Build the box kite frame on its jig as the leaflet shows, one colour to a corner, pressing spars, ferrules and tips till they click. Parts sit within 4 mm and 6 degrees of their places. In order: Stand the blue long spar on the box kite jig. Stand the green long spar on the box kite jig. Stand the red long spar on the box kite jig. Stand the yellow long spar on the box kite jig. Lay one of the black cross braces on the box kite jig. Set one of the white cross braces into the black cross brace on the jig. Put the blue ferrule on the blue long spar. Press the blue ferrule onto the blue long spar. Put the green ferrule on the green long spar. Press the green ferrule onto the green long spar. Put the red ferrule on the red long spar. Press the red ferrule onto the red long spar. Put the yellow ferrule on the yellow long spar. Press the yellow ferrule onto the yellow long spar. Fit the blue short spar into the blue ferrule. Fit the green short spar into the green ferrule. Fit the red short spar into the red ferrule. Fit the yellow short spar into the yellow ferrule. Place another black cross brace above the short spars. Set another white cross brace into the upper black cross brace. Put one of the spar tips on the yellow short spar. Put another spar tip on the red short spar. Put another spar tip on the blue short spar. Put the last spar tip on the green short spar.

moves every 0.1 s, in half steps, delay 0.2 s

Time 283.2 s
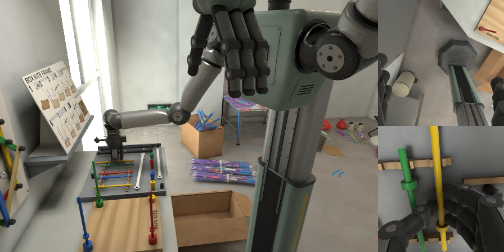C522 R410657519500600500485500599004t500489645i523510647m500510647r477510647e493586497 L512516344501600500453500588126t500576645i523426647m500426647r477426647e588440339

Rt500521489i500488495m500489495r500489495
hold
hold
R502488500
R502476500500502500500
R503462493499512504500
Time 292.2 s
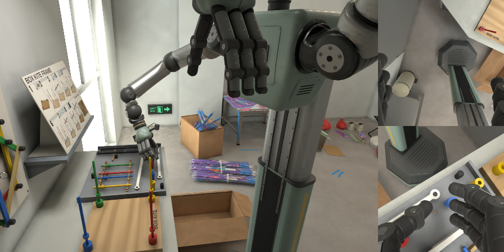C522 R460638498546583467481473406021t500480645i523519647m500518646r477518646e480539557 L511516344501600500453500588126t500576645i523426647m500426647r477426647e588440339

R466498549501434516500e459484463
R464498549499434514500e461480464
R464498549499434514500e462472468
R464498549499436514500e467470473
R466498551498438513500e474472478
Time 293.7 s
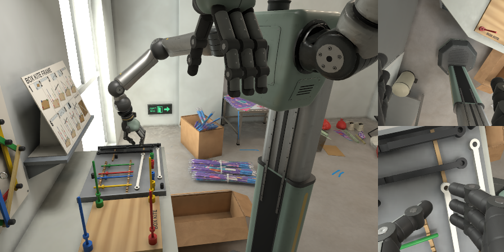C522 R433640538512597522597484515021t500480645i523519647m500518646r477518646e469523552 L512516344501600500453500588126t500576645i523426647m500426647r477426647e588441339

R486508525489436504500
R490508522488436502500
R491508520488436500500
R491510518490436500500
R491512516490438500500
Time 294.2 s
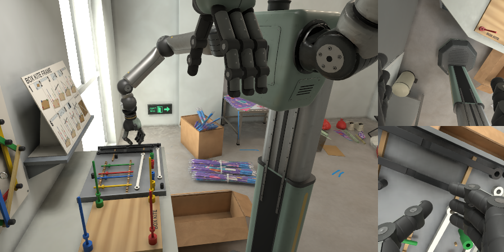C522 R429643544499599516574490566021t500480645i523519647m500518646r477518646e476521559 L512516344501600500453500588126t500576645i523426647m500426647r477426647e588441339

R494512513489436496500
R496512511489436494500e498496498
R496512509489436496500
R497512507491436496500
R501512504495450495500
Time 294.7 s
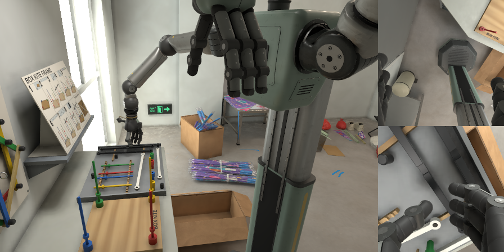C522 R426647547496600504522497597021t500480645i523519647m500518646r477518646e477520561 L511516344501600500453500588126t500576645i523426647m500426647r477426647e588440339

R500508502495462495500
R502508500497474496500
R504508499500484498500
R502506500
R502502500
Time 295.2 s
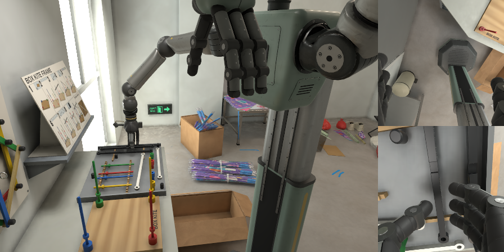C522 R426650548500600500489500599021t500480645i523519647m500518646r477518646e475522559 L511516344501600500453500588126t500576645i523426647m500426647r477426647e588440339

R502500500
hold
hold
R509518494500498500500
R512534490
R509528492
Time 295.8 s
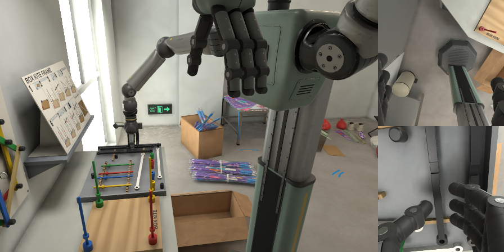C522 R426652548500600500489500599021t500480645i523519647m500518646r477518646e474523557 L512516344501600500453500588126t500576645i523426647m500426647r477426647e588440339

R505516495
R504506499
hold
hold
hold
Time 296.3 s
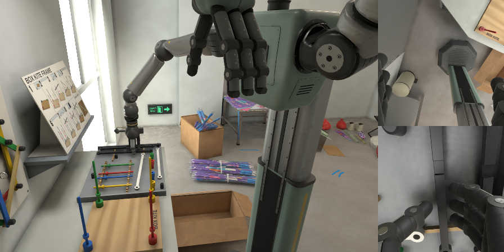C522 R427658546500600500488500599021t500480645i523519647m500518646r477518646e473526555 L511516344501600500453500588126t500576645i523426647m500426647r477426647e588440339

Rt500501500i500498500m500499500
Rt500504500i500495500m500496500r500496500
Ri500495500
Rt500504500i500495500m500496500
Rt500504500i500495500m500496500r500496500
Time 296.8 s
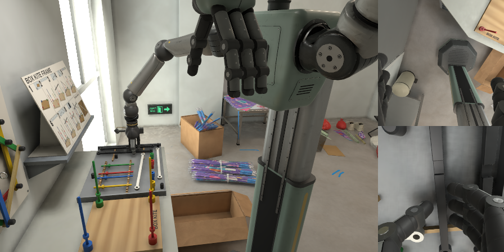C522 R427658546500600500488500599015t500482645i523515647m500516646r477515646e473526555 L511516344501600500453500588126t500576645i523426647m500426647r477426647e588440339

Rt500504501i500496500m500496501
Rt500499500i500499499m500496500r500496500
Rt500504498i500497499m500499499r500499500
Rt500512494i500493497m500496497r500496498
Rt500520490i500490496m500492496r500493496
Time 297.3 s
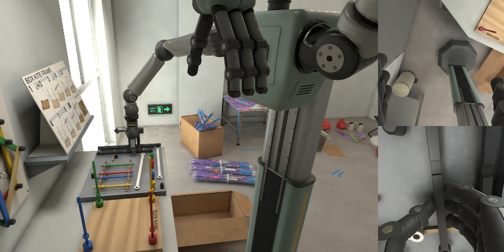C522 R427658546500600500488500599010t500484645i523512647m500512647r477512646e473526555 L512516344501600500453500588126t500576645i523426647m500426647r477426647e588440339

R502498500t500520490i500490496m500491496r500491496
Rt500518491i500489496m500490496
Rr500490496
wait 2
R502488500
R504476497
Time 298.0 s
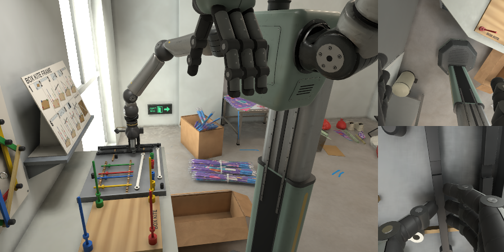C522 R427658546500600500488500599006t500487644i523511646m500512646r477512646e473526555 L511516344501600500453500588126t500576645i523426647m500426647r477426647e588440339

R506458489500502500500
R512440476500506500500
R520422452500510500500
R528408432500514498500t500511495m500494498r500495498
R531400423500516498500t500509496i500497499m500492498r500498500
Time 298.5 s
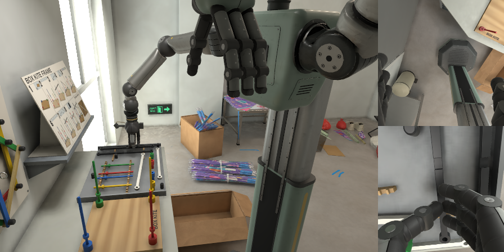C522 R429645541500600500492500600000t500496640i523502643m500509645r477504643e478519561 L511516344501600500453500588126t500576645i523426647m500426647r477426647e588440339

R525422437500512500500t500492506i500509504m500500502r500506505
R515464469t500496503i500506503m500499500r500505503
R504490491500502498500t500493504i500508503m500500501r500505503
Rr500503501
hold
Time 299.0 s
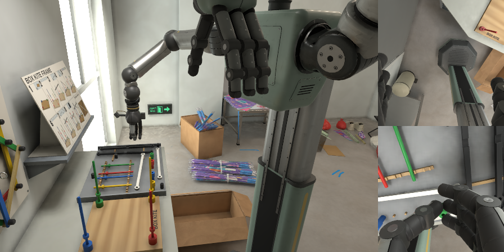C522 R434629528500600500501500600000t500493643i523507646m500510646r477508646e482515565 L512516343501600500453500588126t500576645i523426647m500426647r477426647e588440339

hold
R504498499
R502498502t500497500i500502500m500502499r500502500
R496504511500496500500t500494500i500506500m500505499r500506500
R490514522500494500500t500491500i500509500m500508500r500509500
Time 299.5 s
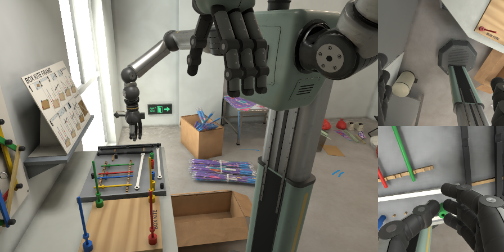C522 R434630529500600500500500600005t500488645i523510646m500511646r477510646e482515565 L512516344501600500453500588126t500576645i523426647m500426647r477426647e588440339

R488530535500492500500r500507500
R487538543500492502500
R488540547500492502500m500502500
R490542545500492500500
R494550534500494500500
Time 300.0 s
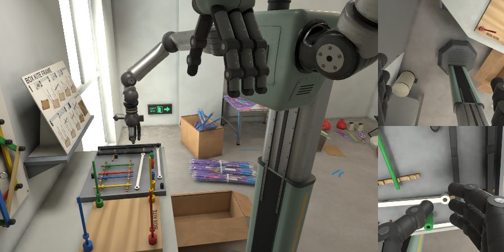C522 R429639540500600500493500600020t500480645i523519646m500518647r477518646e480517564 L511516344501600500453500588126t500576645i523426647m500426647r477426647e588440339

R498552521500494502500
R500542510
R500528502500498502500
R502514500
R504506501
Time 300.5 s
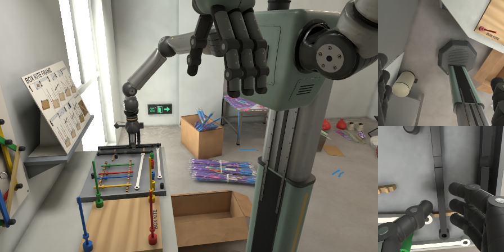C522 R428651544500600500489500599020t500480645i523519646m500518647r477518646e476522559 L511516344501600500453500588126t500576645i523426647m500426647r477426647e588440339

R504500499
hold
hold
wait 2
R502514498
R500530498
